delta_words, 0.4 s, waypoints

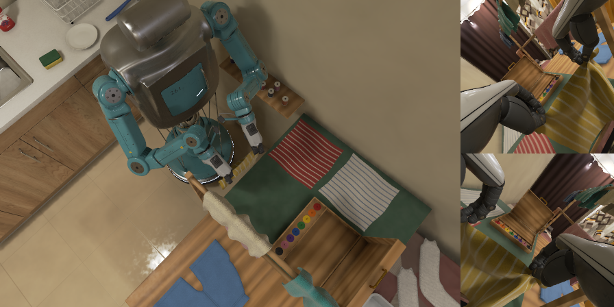R -79 1205 355, 14 98 -15, 63 -21 -75, 0, tips 10 47 121, 21 50 124, 5 56 125. L 32 1206 466, 11 98 -17, -49 20 85, 0, tips 16 -43 122, 22 -56 124, 4 -54 124. Base. Camera 2226, -5 94 35, 100 6 0

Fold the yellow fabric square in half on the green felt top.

R left 2 up 1 away 1 tipaway 0t509526486i499481490m500487494 L left 2 up 1 away 1 tipaway 0t501492497i499508497m500501500 B501500500
